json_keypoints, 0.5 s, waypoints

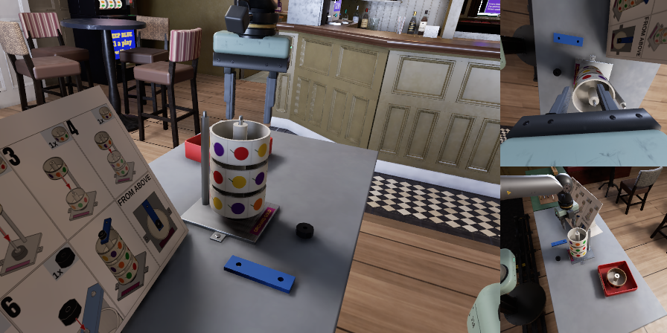R 557 6 239, 0 1 -100, 97 23 1, 50. Camera 350 503 410, 33 -83 -45, -92 -40 5
{"arm": {"points": [556.8, 4.9, 358.5, 523.1, -2.4, 238.3, 591.7, 13.9, 238.7]}}

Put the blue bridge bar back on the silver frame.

{"arm": {"points": [501.8, 77.9, 276.4, 476.2, 102.6, 156.5, 527.5, 54.3, 156.3]}}
